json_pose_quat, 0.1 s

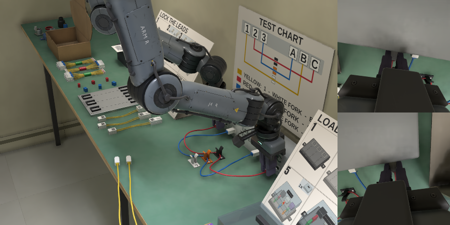R 470 -196 37, 15 1 -99, 10 -100 0, 14. L 446 79 37, 15 2 -99, 9 -100 0, 14. Base. Camera -166 -1064 829, 31 81 -50, 93 -36 0
{"right": {"position": [0.470, -0.196, 0.037], "rotation": [0.001, -0.996, -0.048, -0.075], "gripper": 0.014}, "left": {"position": [0.446, 0.079, 0.037], "rotation": [0.006, -0.996, -0.047, -0.074], "gripper": 0.014}, "base": [0.000, 0.000, 0.000]}

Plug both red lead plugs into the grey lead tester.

{"right": {"position": [0.476, -0.195, 0.037], "gripper": 0.000}, "left": {"position": [0.453, 0.080, 0.037], "gripper": 0.000}}
